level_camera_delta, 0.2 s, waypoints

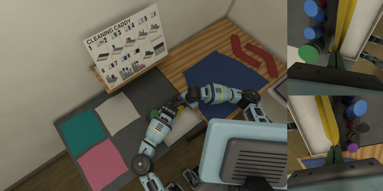R 287 1086 404, -1 100 2, -62 -3 78, 4. L 144 1086 294, -1 100 1, 62 2 -79, 2. Base. Camera 1210, 0 92 40, 100 0 0

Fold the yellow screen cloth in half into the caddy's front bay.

R503510495503500503496 L503511494503500503498 B500500500
